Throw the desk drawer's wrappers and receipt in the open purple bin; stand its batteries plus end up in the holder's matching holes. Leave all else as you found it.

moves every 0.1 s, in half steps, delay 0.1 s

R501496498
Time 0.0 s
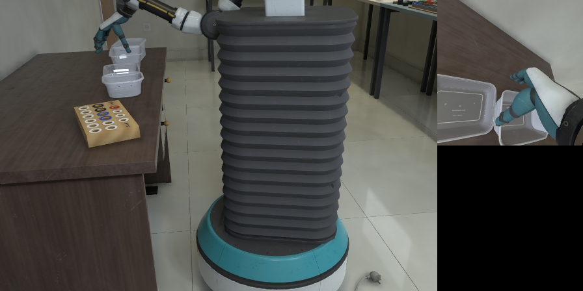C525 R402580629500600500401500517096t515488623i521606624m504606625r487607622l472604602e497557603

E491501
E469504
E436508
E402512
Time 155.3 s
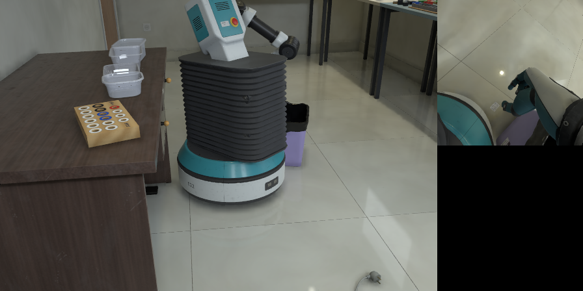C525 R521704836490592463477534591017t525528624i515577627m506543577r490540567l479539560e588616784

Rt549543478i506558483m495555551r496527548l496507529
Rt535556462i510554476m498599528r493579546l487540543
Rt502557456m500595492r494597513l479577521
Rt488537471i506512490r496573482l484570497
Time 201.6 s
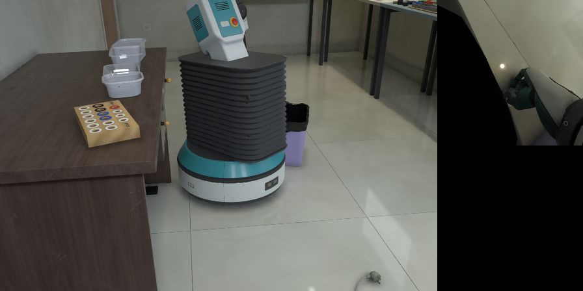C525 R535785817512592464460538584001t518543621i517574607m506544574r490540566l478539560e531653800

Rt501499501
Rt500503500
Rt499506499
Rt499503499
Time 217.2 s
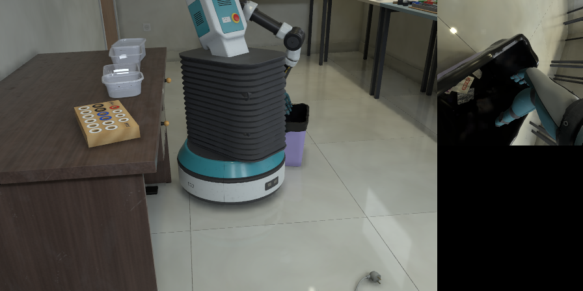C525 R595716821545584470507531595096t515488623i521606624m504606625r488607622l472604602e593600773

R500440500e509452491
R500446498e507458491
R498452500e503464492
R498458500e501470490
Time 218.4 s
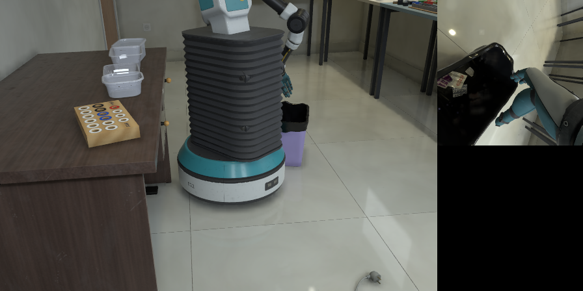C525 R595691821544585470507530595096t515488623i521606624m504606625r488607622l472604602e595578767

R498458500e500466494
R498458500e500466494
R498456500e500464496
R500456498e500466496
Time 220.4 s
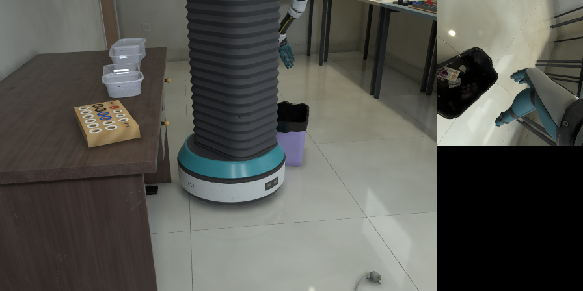C525 R596647820544584470507531595096t515488623i521606624m504606625r488607622l472604602e597540762

R498478498e494482500
R500488498
hold
hold
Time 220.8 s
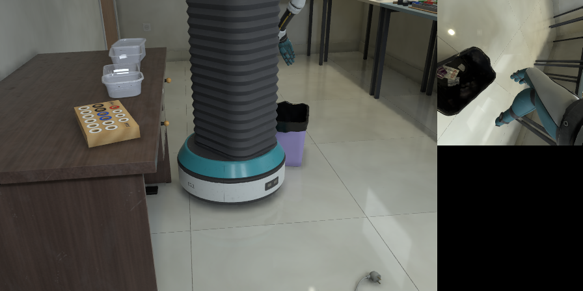C525 R596645820545584470507531595096t515488623i521606624m504606625r488607622l472604602e596537761

hold
hold
hold
hold
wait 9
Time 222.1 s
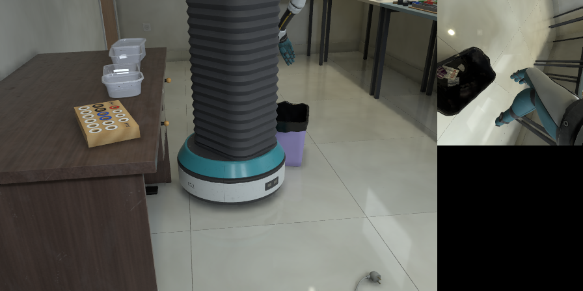C525 R596644820545584470507531595096t515488623i521606624m504606625r488607622l472604602e596537761

hold
R498496500498500500500
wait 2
E498502
E481512
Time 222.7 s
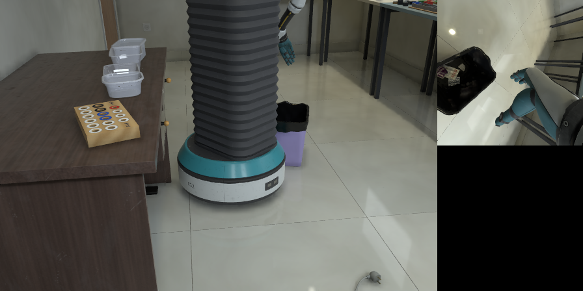C525 R596644820545584469507531595096t515488623i521606624m504606625r488607622l472604602e596537762

E452531
E420552
E400565
E400565
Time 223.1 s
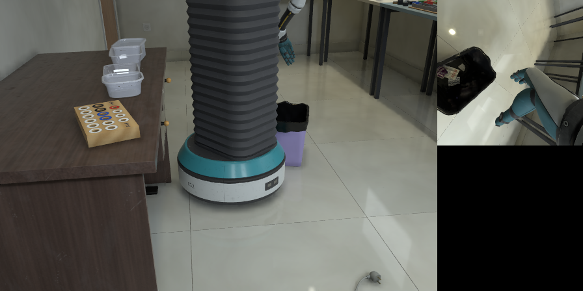C525 R596644820545584469507531595096t515488623i521606624m504606625r488607622l472604602e596537762

E421551
hold
hold
hold
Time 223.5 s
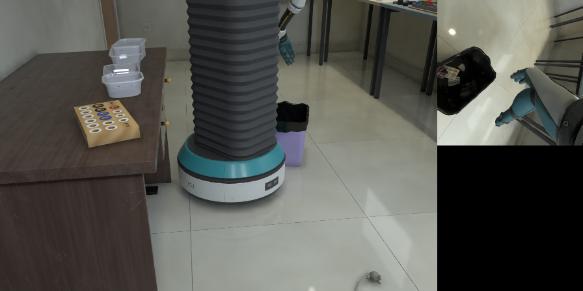C525 R596644820545584469507531595096t515488623i521606624m504606625r488607622l472604602e596537762

hold
hold
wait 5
B498502503
B493506512
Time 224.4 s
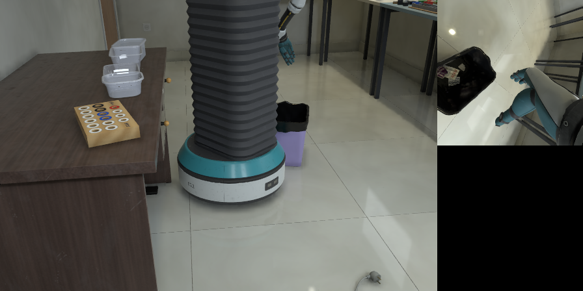C525 R596644820545584469507531595096t515488623i521606624m504606625r488607622l472604602e596537762

B486512524
B478518537
B471523547
B465527558
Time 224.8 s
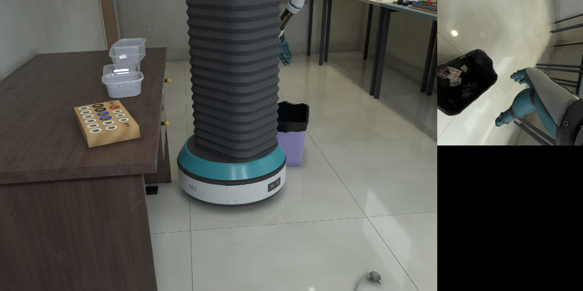C525 R589644818547584473499532595096t515488623i521606624m504606625r488607622l472604602e595537759

B460531566
B456533572
B453535577
B452535578
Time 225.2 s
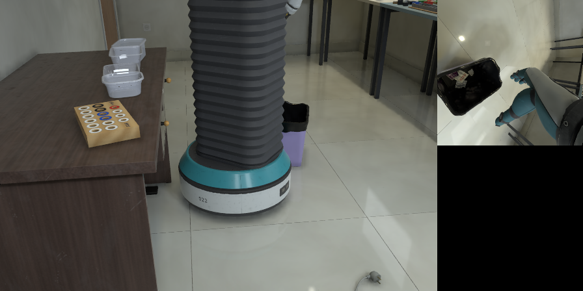C525 R573644809552584484478531592096t515488623i521606624m504606625r488607622l472604602e592537754

B451536579
B452536578
B454535575
B458532568
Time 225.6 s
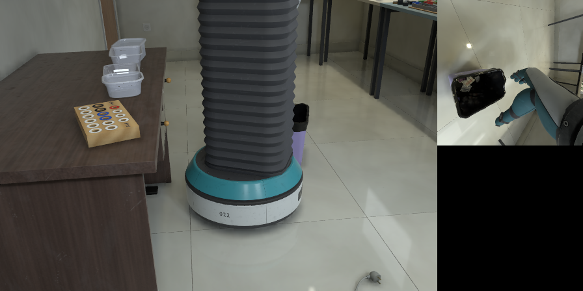C525 R561644799554584495460531586096t515488623i521606624m504606625r488607622l472604602e590537747

B462528562
B469524553
B475520542
B481516532
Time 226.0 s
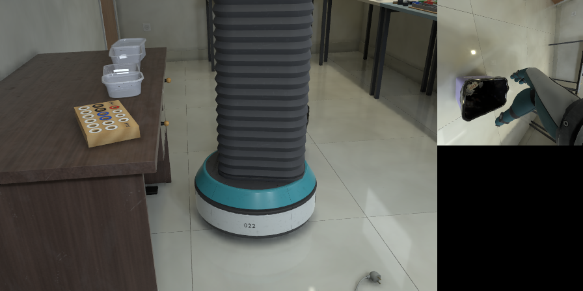C525 R552644787554584505444531577096t515488623i521606624m504606625r488607622l472604602e589537743

B489509519
B496504509
B500506508
B502514517
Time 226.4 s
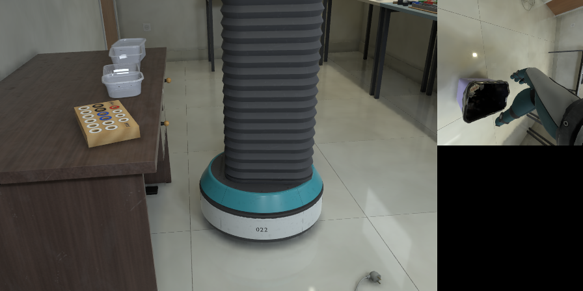C525 R550644785554584507441531575096t515488623i521606624m504606625r488607622l472604602e589537741

B503524530
B504533543
B505541553
R499496497 B505549563
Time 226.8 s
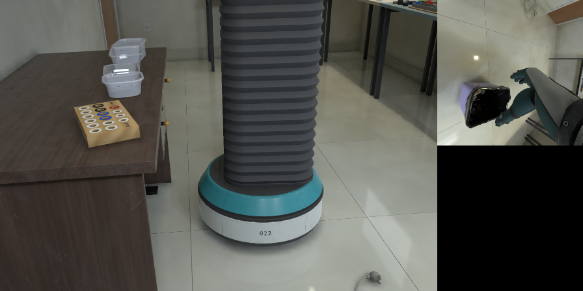C525 R533644772553584514433531567096t515488623i521606624m504606625r488607622l472604602e578537734

B505555570
B505559575
B505561578
B505562580
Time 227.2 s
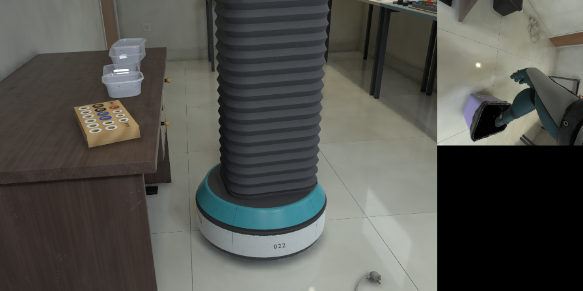C525 R508644743549584525420531551096t515488623i521606624m504606625r488607622l472604602e560537716

B505561579
B505558576
B504555571
B504549564
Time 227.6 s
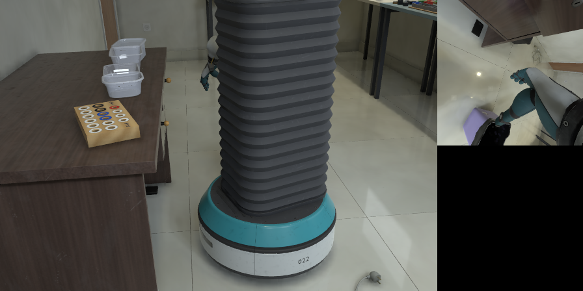C525 R490644713543584534411531534096t515488623i521606624m504606625r488607622l472604602e545537694

B504543555
B504534545
B503526533
B502516521
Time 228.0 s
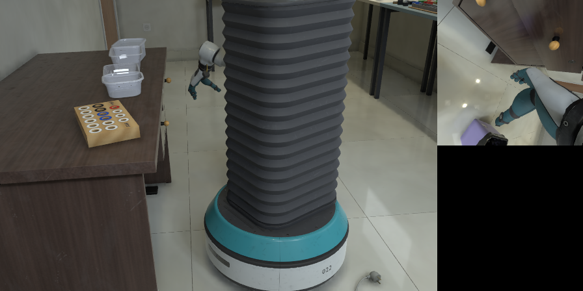C525 R481644688537584540407531520096t515488623i521606624m504606625r488607622l472604602e538537679

B501507509
hold
hold
hold
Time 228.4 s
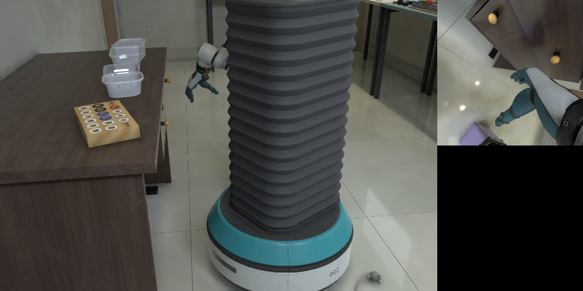C525 R480644684536584541407532518096t515488623i521606624m504606625r488607622l472604602e538537677

hold
hold
hold
hold
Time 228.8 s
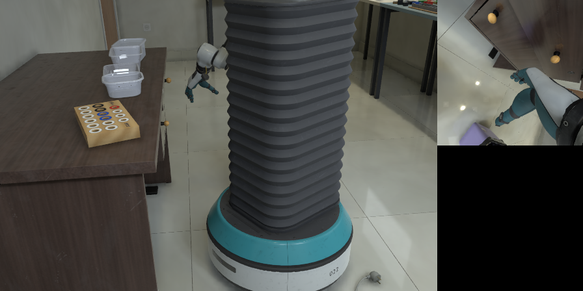C525 R480644684536584541407531518096t515488623i521606624m504606625r488607622l472604602e538537677

hold
hold
hold
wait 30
R494494502506484498500t500514501i500486501m500490500r500490500l500493504
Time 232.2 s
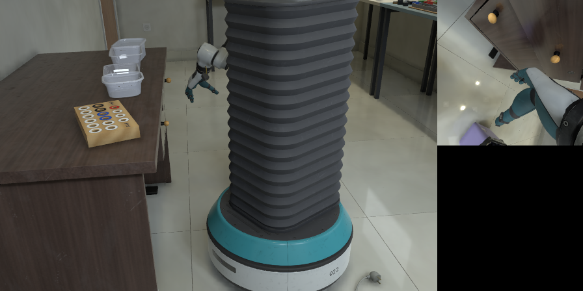C525 R480644684536584541407531518096t515488623i521606624m504606625r488607622l472604602e538537677

R488492503513466498500t500516501i500483501m500488500r500488500l500491505
R481490508523444494500t500514500i500486500m500488500r500490499l501491504
R479488512530428491500t500512500i500487500m500488500r500490499l501490504
R476486514538416489500t500514500i500487500m500488500r500489500l500492502
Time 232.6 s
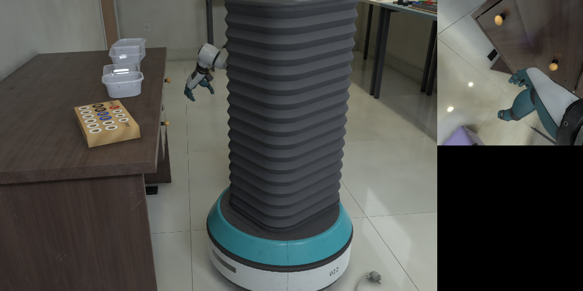C525 R476643686522576561406534491068t515506624i521586625m504591625r488593621l472593608e539538677

R477486513544414487500t500507500i500494500m500488500r500487500l500486501
R479486512548414485500t500504500i500495500m500490500r500488500
R481486511550416481500t500503500m500495500r500495500l500496500
R482484512553418478500m500496500r500496500l500499500
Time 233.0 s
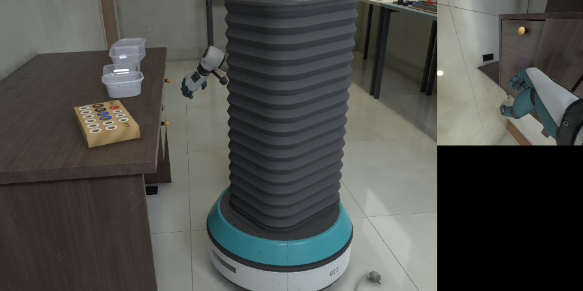C525 R470639690485552584428552455048t515515624i521577625m504578625r488578621l472580609e540538676

R485484513556420479500t500499500i500500501m500499500r500498500l500499500
R486484515560422478500t500505500i500497500m500498500
R487486513562424477500t499500500i500499500m499500500
R486486512565424478500t500501500i500501500m500499500
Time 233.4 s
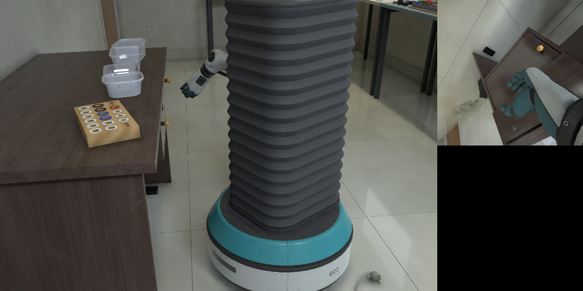C525 R466636693446523581464580452042t515518624i521574625m504576625r488577621l472579609e539537677

R486484512566426479500i500502500
R487484513569428480500i500501500
R487482513571430481500
R487482513573432482500m500501500
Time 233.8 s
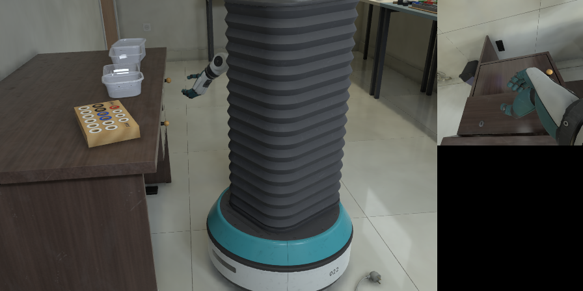C525 R463633694417504556490597478044t515517624i521576625m504576625r488577621l472579609e537537678

R486482512574434484500
R485482510569440484500
R484482508564444488500
R486484507557452491500
